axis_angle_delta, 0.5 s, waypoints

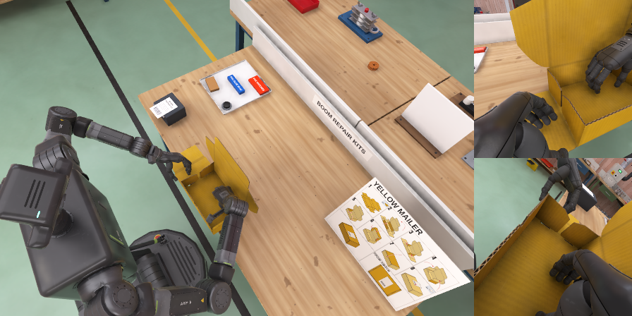R 427 3 817, 1 0 -100, 3 100 0, 57, tips 17 9 124, 21 81 124, 4 80 124, -13 82 122, -27 84 109. L 340 198 844, -2 -56 -83, -100 3 0, 46, tips 15 -16 125, 21 -77 125, 4 -77 125, -12 -78 122, -27 -80 109. Base. Camera 243 -389 2060, 26 39 -89, 85 -53 1

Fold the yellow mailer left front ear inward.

right position: -0.4 -0.4 -1.8; rotation: -0.36 0.75 0.56 0.5; gripper: 4.2; thumb: -0.1 0.7 0.0; index: 0.0 -0.2 0.0; middle: 0.0 0.0 0.1; ring: 0.0 0.0 0.0; little: 0.0 0.1 0.0
left position: -0.2 3.8 0.0; rotation: -0.12 0.90 0.42 0.1; gripper: 4.6; thumb: 0.0 -0.1 0.0; index: 0.0 -0.1 0.0; middle: 0.0 0.0 0.0; ring: 0.0 0.0 0.0; little: 0.0 0.0 0.0
base: 0.0 0.0 0.0
